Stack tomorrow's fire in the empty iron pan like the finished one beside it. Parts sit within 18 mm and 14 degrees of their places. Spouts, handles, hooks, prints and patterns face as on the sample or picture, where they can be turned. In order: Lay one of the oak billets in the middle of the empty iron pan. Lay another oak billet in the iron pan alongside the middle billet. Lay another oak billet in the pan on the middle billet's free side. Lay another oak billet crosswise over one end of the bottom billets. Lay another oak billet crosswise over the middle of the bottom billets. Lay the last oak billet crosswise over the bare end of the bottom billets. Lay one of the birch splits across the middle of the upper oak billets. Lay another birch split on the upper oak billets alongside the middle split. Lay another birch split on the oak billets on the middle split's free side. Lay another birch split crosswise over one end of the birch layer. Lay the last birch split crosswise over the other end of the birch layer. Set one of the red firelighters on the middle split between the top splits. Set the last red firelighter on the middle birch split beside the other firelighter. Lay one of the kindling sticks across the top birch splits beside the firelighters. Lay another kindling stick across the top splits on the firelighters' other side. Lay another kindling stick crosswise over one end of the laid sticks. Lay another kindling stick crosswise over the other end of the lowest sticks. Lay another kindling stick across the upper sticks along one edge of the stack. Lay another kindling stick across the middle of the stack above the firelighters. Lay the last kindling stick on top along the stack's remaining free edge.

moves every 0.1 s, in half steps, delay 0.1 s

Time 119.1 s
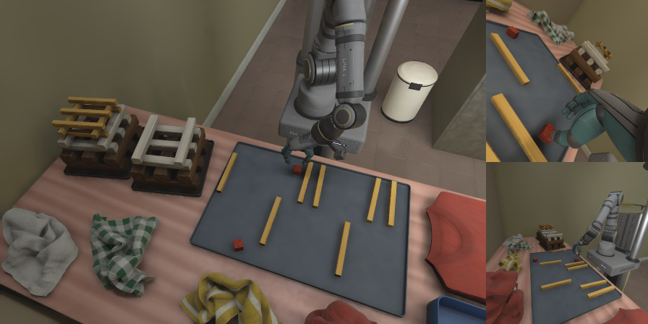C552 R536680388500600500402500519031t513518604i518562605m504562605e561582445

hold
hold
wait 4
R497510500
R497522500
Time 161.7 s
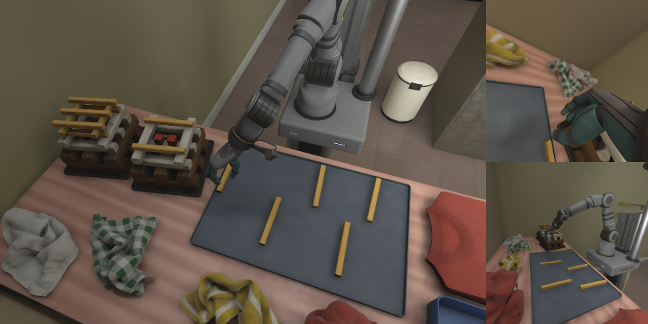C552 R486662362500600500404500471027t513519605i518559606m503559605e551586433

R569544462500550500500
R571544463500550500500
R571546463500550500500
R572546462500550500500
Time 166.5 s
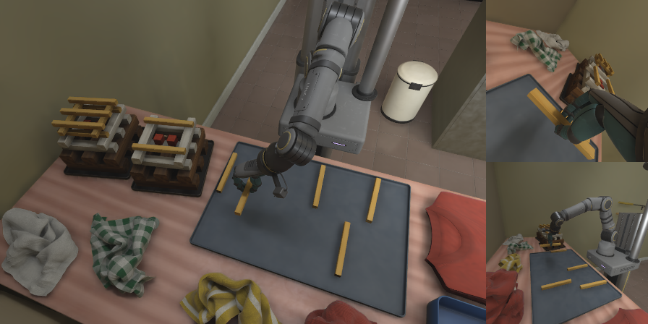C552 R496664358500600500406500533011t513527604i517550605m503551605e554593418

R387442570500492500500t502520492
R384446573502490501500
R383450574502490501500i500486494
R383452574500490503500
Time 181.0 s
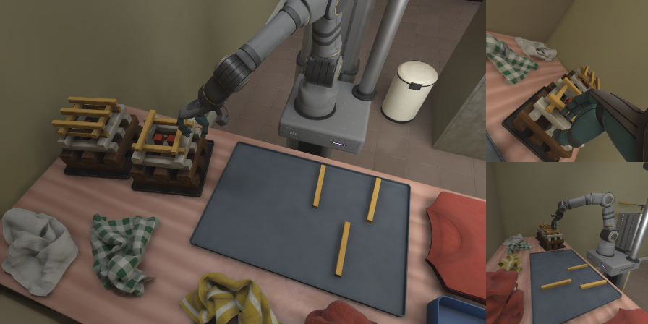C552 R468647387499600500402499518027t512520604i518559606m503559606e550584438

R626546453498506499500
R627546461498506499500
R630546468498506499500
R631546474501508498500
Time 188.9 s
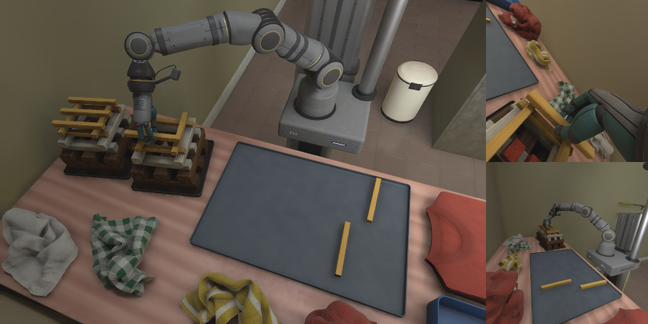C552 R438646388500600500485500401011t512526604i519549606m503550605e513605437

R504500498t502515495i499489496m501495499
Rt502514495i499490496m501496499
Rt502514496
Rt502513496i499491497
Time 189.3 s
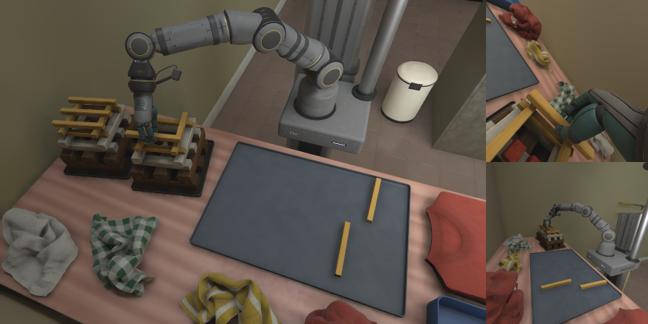C552 R438646388500600500485500401011t512526604i518549606m504550606e513605437

Rt502512496
Ri499492497
R500500500t502511497
R503508500t502512497
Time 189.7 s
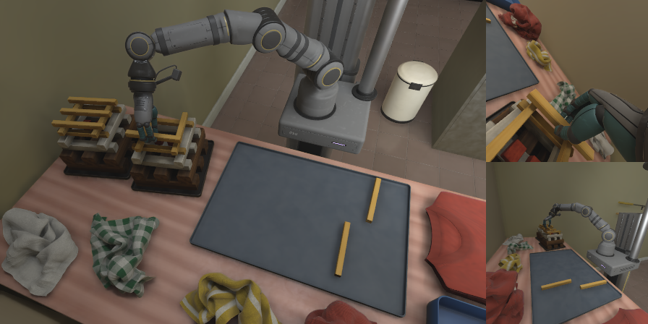C552 R438646388500600500485500401012t513526604i517550606m504550606e513605437

R504518498t502514495i500490496
R504522498500498500500t502515495
R501522498t501512497i500492498m500497499
Rt500504499i499497499m500499499
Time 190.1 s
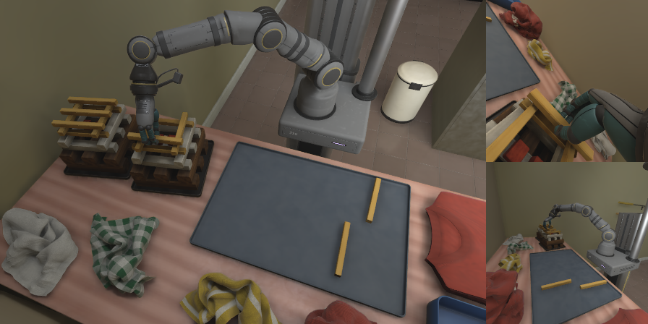C552 R439648387500600500485500401011t513526604i518550605m504550606e514604437

Rt500499500i499500500m500501500
Rt500498500i499501500m500501500
Rt500498500i500502500m500502500
Rt500498500i500503500m500503500
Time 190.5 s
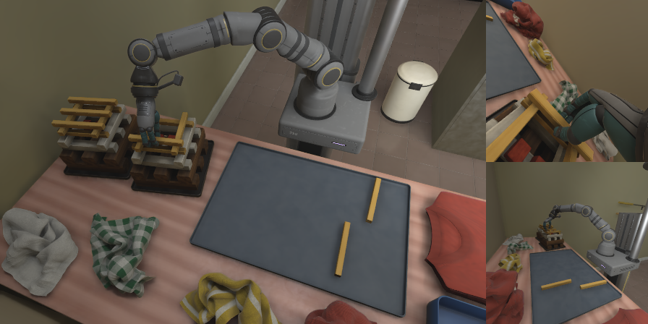C552 R439650388500600500486500401015t513524605i517551606m504551606e514604438

Rt500495500i500507500m500507500
Rm500507500
Rt500498500
R501498498
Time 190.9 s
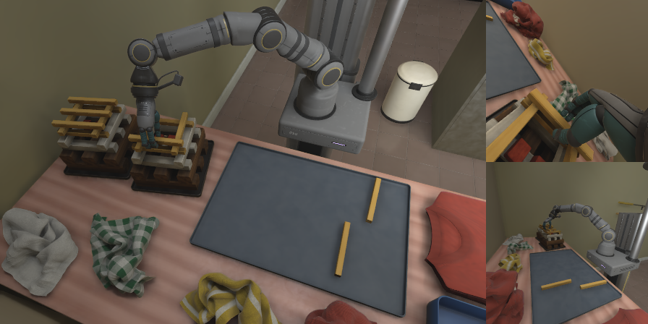C552 R439650388500600500486500401026t512519605i517557606m504558606e514604438

R501490498
R501476498
R516454492500496500500
R536436482500490500500
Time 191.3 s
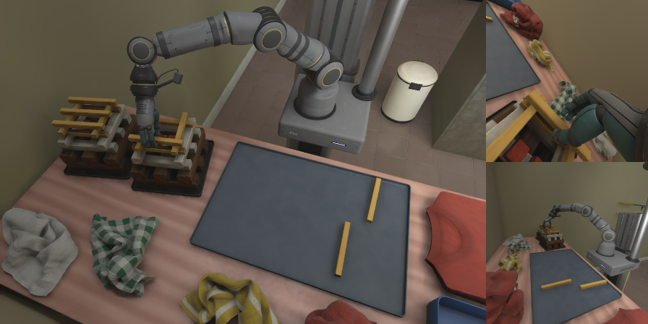C552 R439647387500600500486500401027t512520604i517558606m504559606e514604438

R567440465500478500500
R598466451500470500500
R618496441500462500500
R626516437500460500500
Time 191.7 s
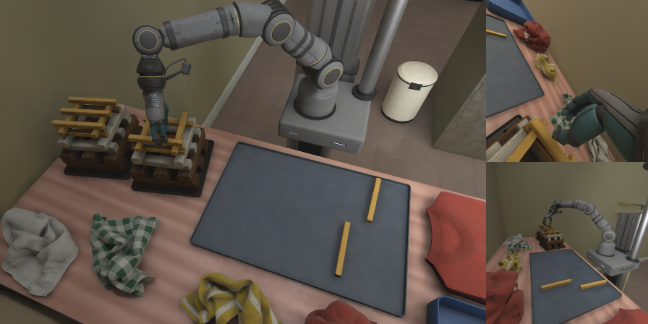C552 R450639382500600500498500400027t512520604i517558606m504559606e519599437

R627526436500458500500
R627532436501458498500
R626536437501460498500
R626538437500460500500
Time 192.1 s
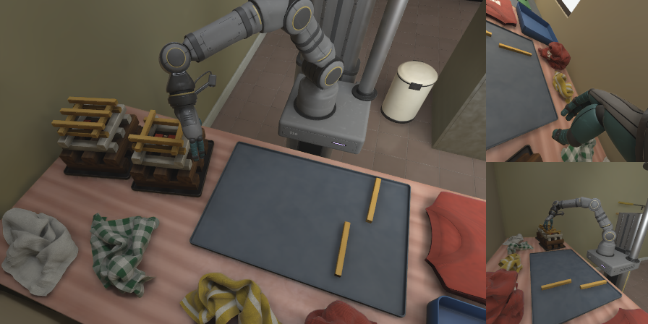C552 R472644371500600500523500403027t512520604i517558606m504559606e529592437

R626540437500460500500
R626540437500460500500
R624542439501460498500
R624542439501460498500
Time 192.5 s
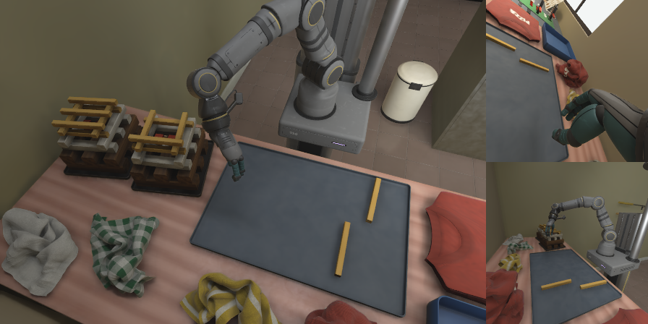C552 R493651360499600500545500411027t512520604i517558606m504559606e535590435

R624544439500460500500
R622544439500460500500
R622546439498460499500
R622546439498462499500
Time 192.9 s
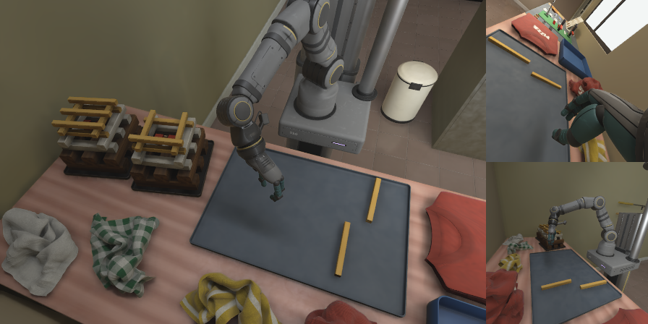C552 R515658350499600500565501424027t512520604i517558606m504559606e537590431

R622548439498462499500
R622548439500462500500
R622550439500460500500
R622552439500462500500
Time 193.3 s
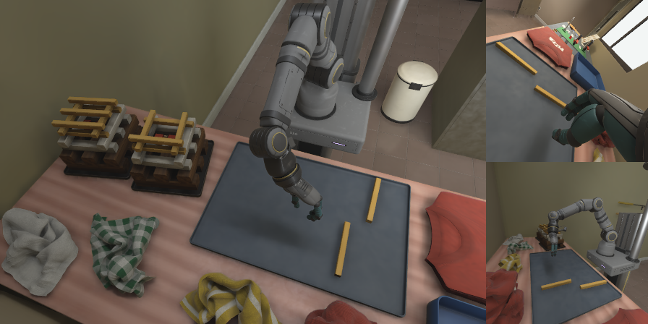C552 R535667339500600500580500440027t512520604i517558606m504559606e538594423

R614554443500464500500
R606558447498466499500
R582558459498474499500
R553556473498482499500
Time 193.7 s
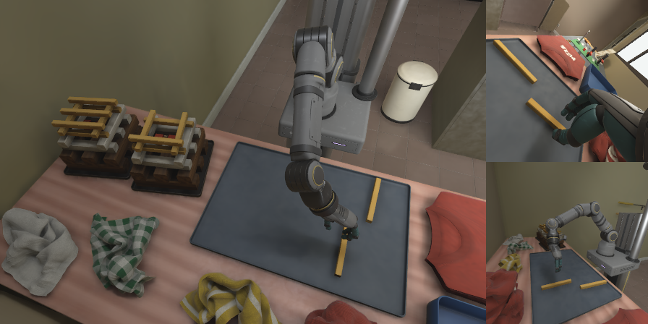C552 R555676330500600500591501459027t512520604i517558606m504559606e539602412

R527540488
R508522496
hold
hold
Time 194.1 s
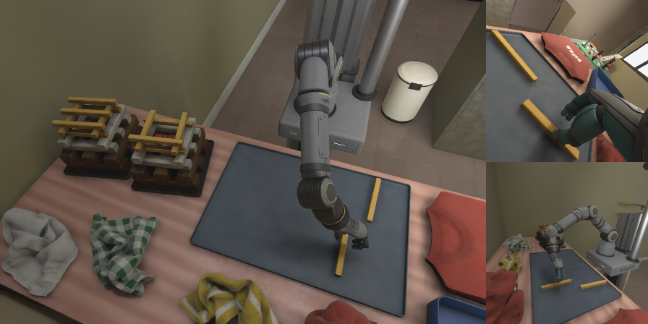C552 R560683327500600500593500464027t512520604i517558606m504559606e540607406

hold
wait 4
R497508498
R494518495
R495534494
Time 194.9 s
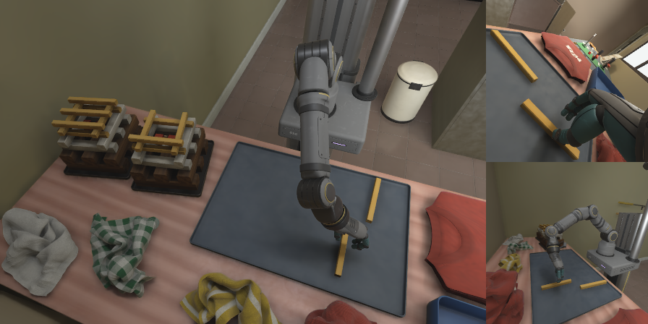C552 R560683327500600500593500464027t512520604i517558606m504559606e540607406

R496542495
R498540499
R498528499t500503500i501495500m500496500
R499516502t500506500i501493500m500494500
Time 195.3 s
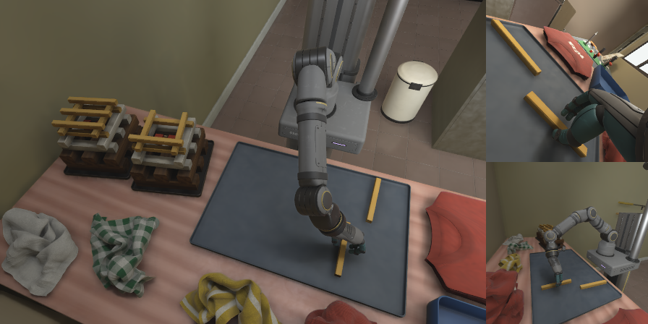C552 R559689326500600500593500464027t512520604i517558606m504559606e539611404

R500508500i500493499
Rt500505500i500495499m500494499
Rt500504500
R497500500t501506498i500495499
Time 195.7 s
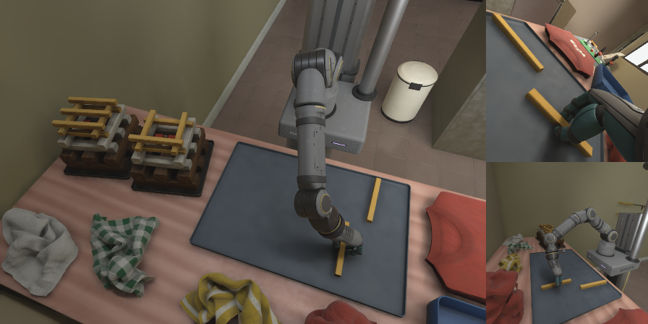C552 R559692326500600500593500464015t513525605i518552605m504553606e539612404

Rt502520492i499486495m500494497
Rt504531485i499479490m500490495
Rt504529486
Rm501490496
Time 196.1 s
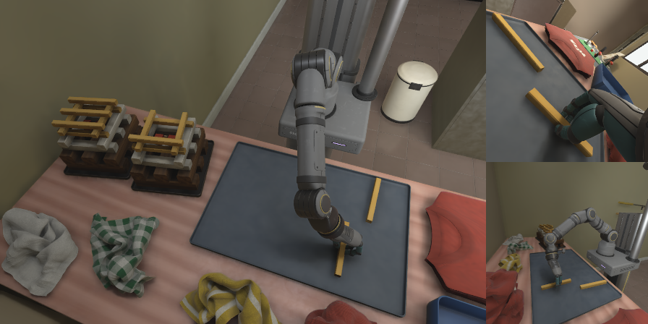C552 R559692326500600500593500464011t513528604i517550605m503551605e539612403

Rt503527488m501491496
R499492502t502525489i502481492m501493497
R495482504500502500500t501523490i502483493
R482468511500506500500t501520492i503484494m500495498
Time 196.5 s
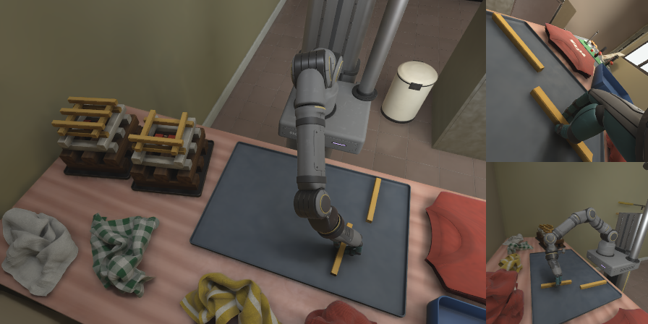C552 R559692326500600500593500464010t513528604i514550605m504550604e539612404

R461454525500512500500t501519493i503485495
R437442540500520500500t500517494i501487495m500495498
R414436553500528500500t501516495i498489496
R400432562500532500500t501514495i498491496m500495498
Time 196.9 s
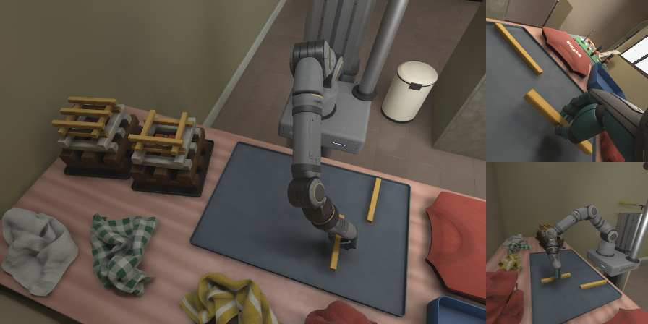C552 R554685330500600500591500459011t512527604i519549605m503551605e538606409

R393432567501534498500t502513496i498492497m500496498
R391434568503534500500i499492497
R391434568503536500500t502516495i499489496m500495498
R391436568502536501500t502518493i500488495
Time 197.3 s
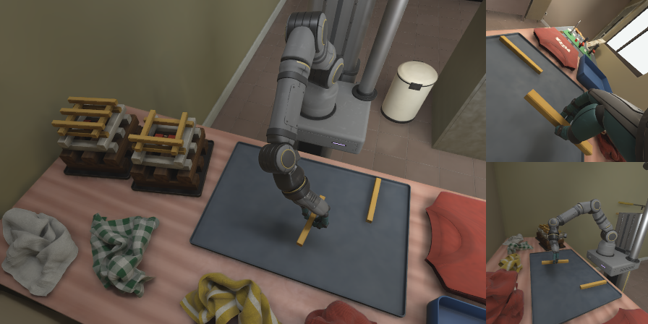C552 R536674340500600500581500441012t512526604i517550605m503551605e536596421

R391436568500536500500t503519493i500487495m500494498
R389438569500534500500
R389440569500536500500t503520493
R389442569500536500500
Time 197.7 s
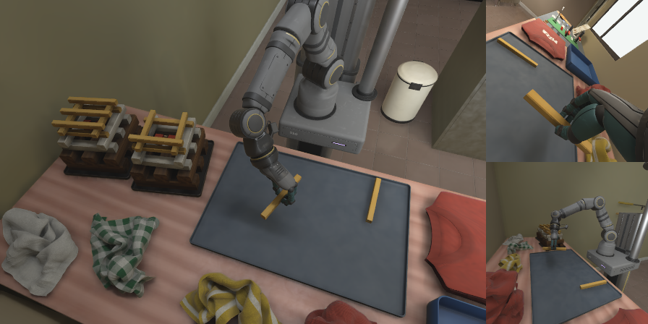C552 R518663352500600500567500426011t512527604i519549605m503551605e537590432

R389442569500536500500
R388444568501536498500t503518493i498488495
R388446568503536500500t503517494i498489496
R387448570502536501500
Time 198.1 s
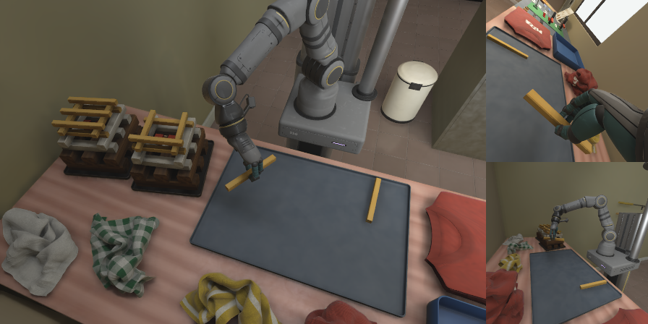C552 R499653364500600499549499413011t512527604i519549605m503551605e537588438

R385448571502536501500t502516494m501495498
R385452571500538500500
R384456573500538500500
R383462572500538500500
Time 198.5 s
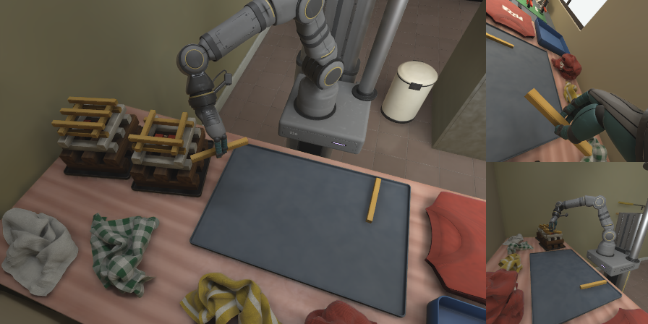C552 R480644376500600500530500404011t512527604i518550605m504551605e534588441

R381466573500538500500
R381476573500538500500t502517494i499488495m500494497
R380488575500540500500
R388506571502536501500
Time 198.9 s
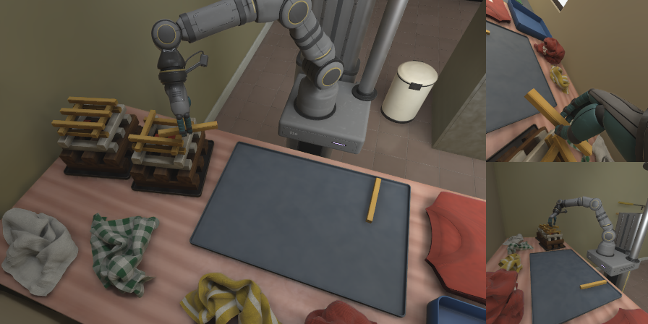C552 R460638388501600500507500400011t513527604i518550605m504551605e527592442

R401528560502532501500t502519493i500487495
R427542543500524503500t502520493
R456544524i499486494
R480534513499508502500t503520492
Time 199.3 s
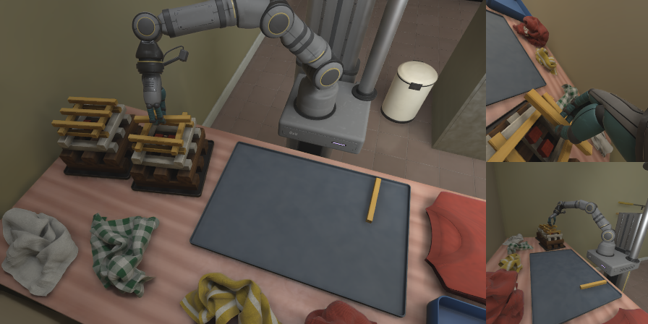C552 R442641399501600500488500401011t512527604i519549605m504551605e518598443

hold
R500508500
hold
hold
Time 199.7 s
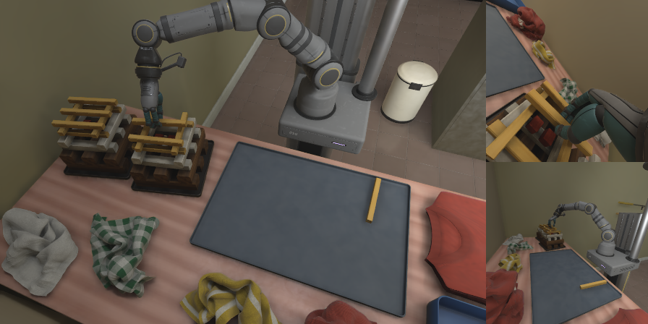C552 R440646400500600500485500401011t512527604i517550605m504551605e517599444

hold
hold
hold
R502500497
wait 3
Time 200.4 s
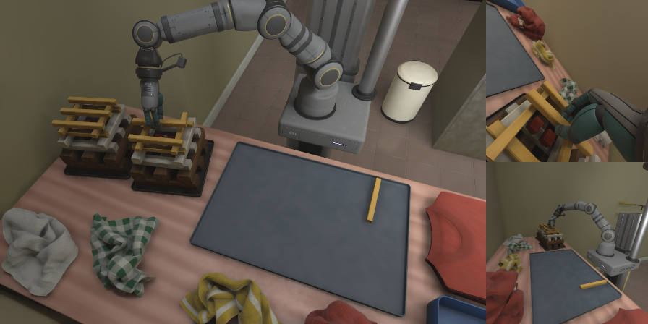C552 R440646400500600500485500401011t512527604i517550605m504551605e517599444

hold
R500508500
R500518497500502500500
R500524497
R500522497t502515495i500489496m500495498
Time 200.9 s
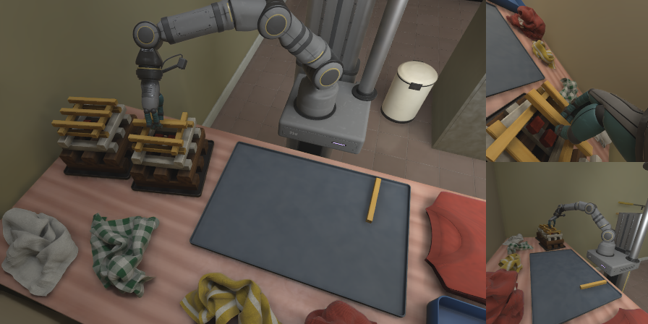C552 R440647400500600500484500401011t512527604i517550605m504551605e517599444

Rt501505499i500496499m500498500
Rt500499500i500501500m500501500
R500500500t500499500i499501500m500501500
Rt500499500i500502500m500502500
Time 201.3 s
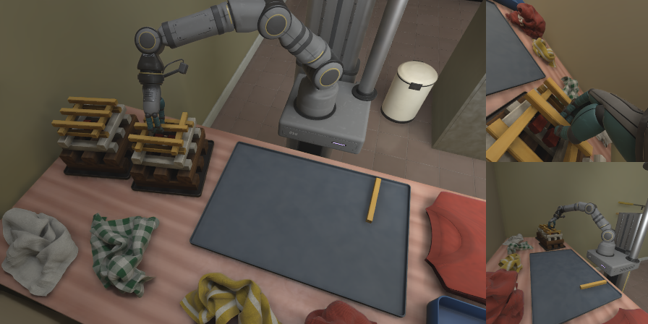C552 R440650400500600500484500401013t512525604i518550605m504551605e517599444

Rt500498500i500502500m500503500
Rt500495500i500507500m500506500
hold
hold
R501486498
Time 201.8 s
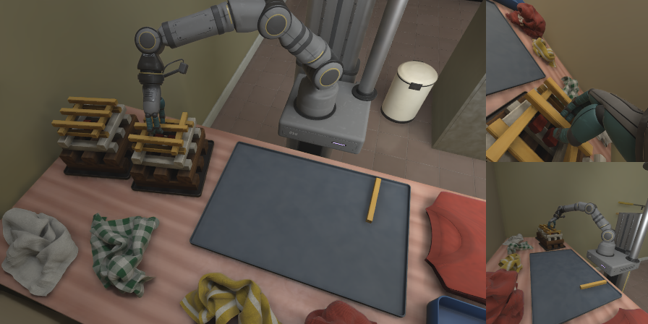C552 R440650400500600500484500401024t512521604i517557605m504557605e517599444

R502470497
R518446483500496500500
R539434469500488500500m500501500
R570446445500478500500
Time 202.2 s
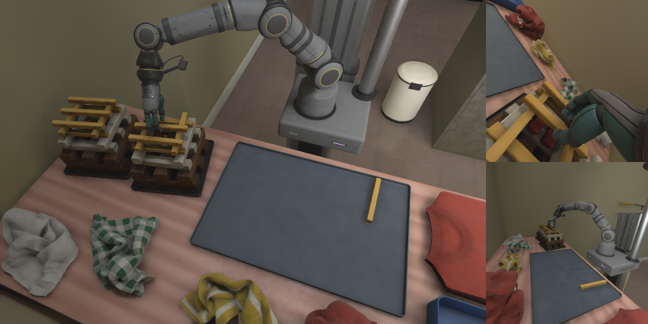C552 R441646399500600500484500401026t512520604i517559605m504558605e518598444

R595472429500470500500
R612500422501466498500
R619516423501464498500
R623526428500464500500
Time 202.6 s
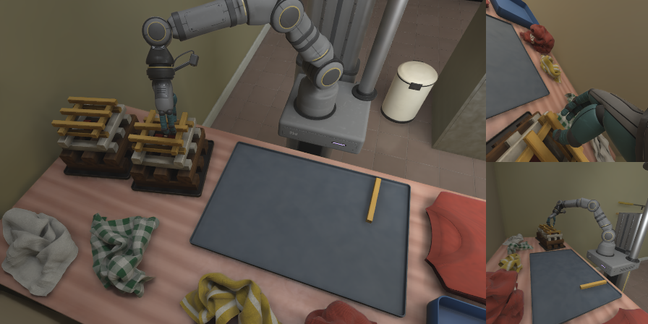C552 R455639389500600500499500400027t512520604i517559605m504559605e525593442

R625530432500462500500
R627532436500464500500
R628534441501464498500
R630536448501464498500
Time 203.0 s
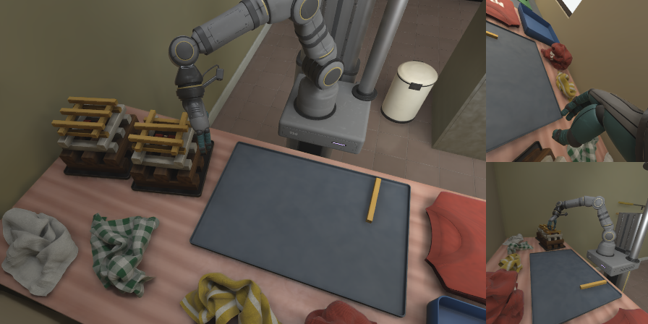C552 R476644377499600500521500402027t512520604i517559605m504559605e534588441

R632536452500464500500
R633538458500466500500
R635538462500466500500
R635538467501466498500
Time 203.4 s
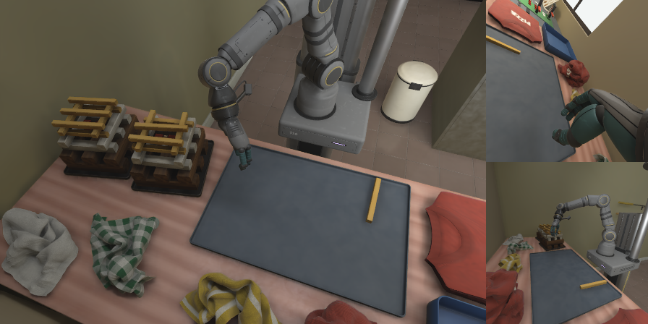C552 R498650369499600500540500409027t512520604i517559605m504559605e542585442

R636538470501466498500
R635538475500466497500
R637540479498468499500
R638538484500468500500
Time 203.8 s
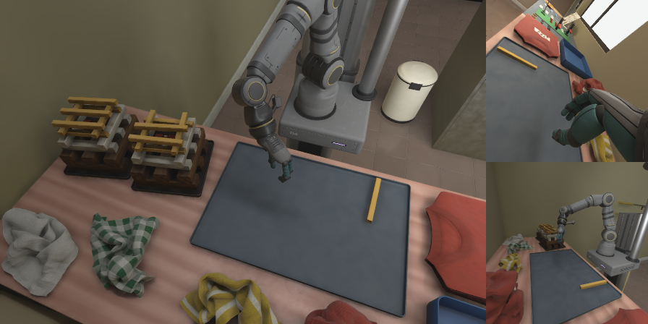C552 R521657363500600500558501418027t512520604i517559605m504559605e547584442

R640538488500468500500
R637540491500468500500
R638540494500470500500
R637540499501470498500
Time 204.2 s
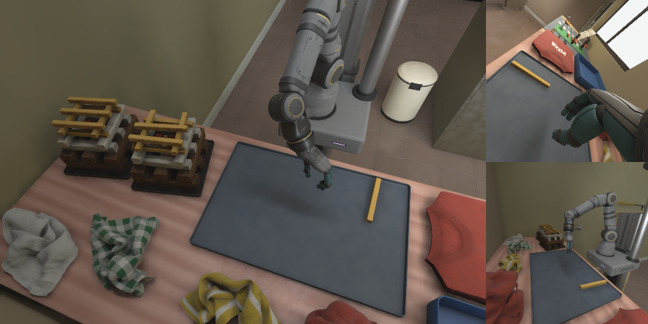C552 R545664361499600500572501431027t512520604i517559605m504559605e552583442

R637540501501470498500
R636542506500470497500
R635544507498472499500
R624548509498474499500
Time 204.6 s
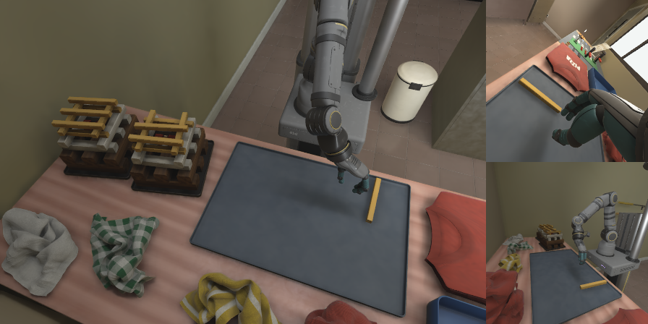C552 R569671361500600501583501445027t512520604i517559605m504559605e553583439

R606550510500478500500
R572548507500484500500
R539540505
R514526501
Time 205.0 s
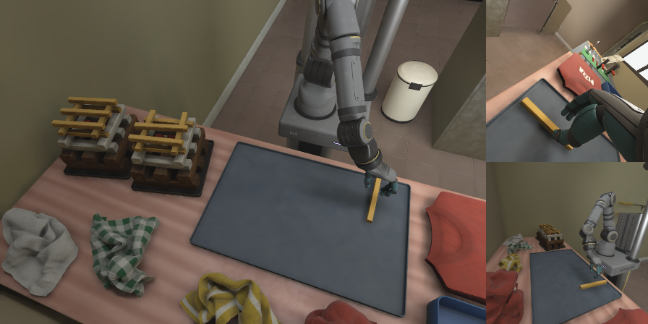C552 R588680363499600500590501457027t512520604i517559605m504559605e553585433

hold
R500502500
hold
hold
hold
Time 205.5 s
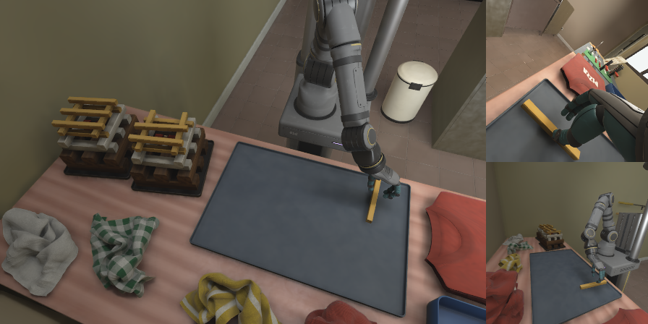C552 R590683363499600500591501458027t512520604i517559605m504559605e552586430

hold
R497498500
R496498502
hold
R497500500
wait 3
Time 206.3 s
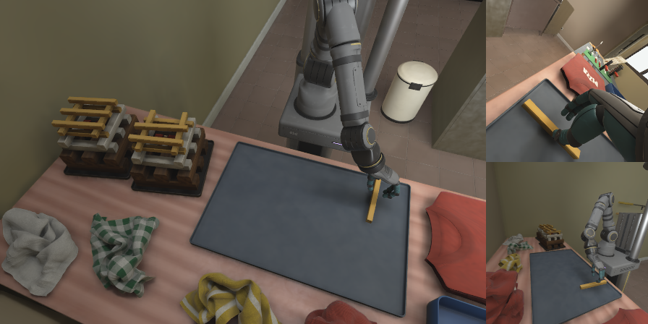C552 R590683363499600500591501458027t512520604i517559605m504559605e552586431

R496508495
R496518492
R494532491
R495542494
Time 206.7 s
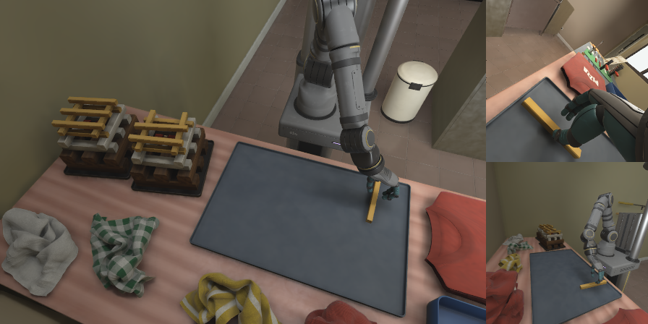C552 R589685362499600500591501458027t512520604i517559605m504559605e552587429

R497540498
R498530499t501503500i501497500m500497500
R498516499t501505500i501494500m500495500
R498508499i500494500m500495500
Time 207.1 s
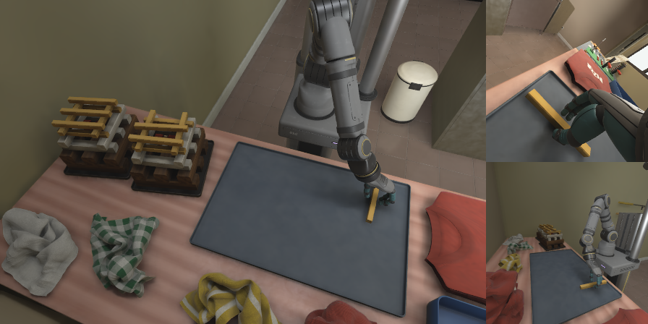C552 R589691362499600500591501458024t512521604i518557606m504558605e549590425

Rt500504500i500494500m500495500
Rt500504500m500495500
Rm500496500
Rt500506498i500495498m500499499
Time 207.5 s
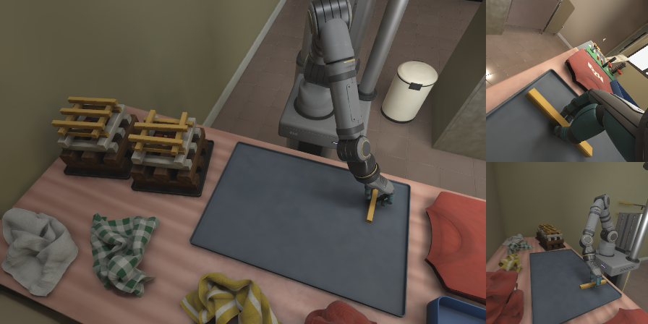C552 R589692361499600500591501458014t513525605i518551606m504552605e549590424

Rt502519493i499486494m500495497
Rt504530486i498479490m500491495
Rt504529486m500490496
Rt504531485i498478490m501489496
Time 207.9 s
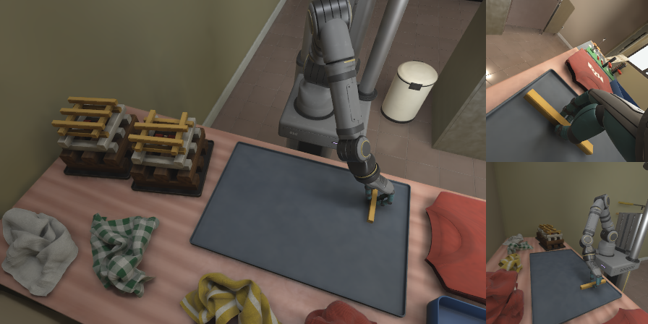C552 R589692361499600500591501458011t513527604i520549605m503551604e549590424

R499494502t504530485i496480490
R497484500t504528487i497481491m500490495
R487466500501502498500t504524490i499483493m500491496
R470444500500506500500t504521492i500485494m500493497
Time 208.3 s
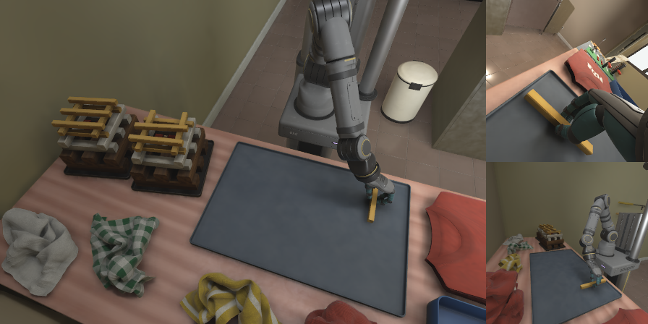C552 R589690362499600500591501458010t512527604i517550605m503551605e549590424

R444430500500512500500t503519493i500486495m500494498
R416424504500518500500t502516494i498488495m500495498
R394428504500522500500t502515495i498489496
R380434506500524500500t502513496i499490496m500496498
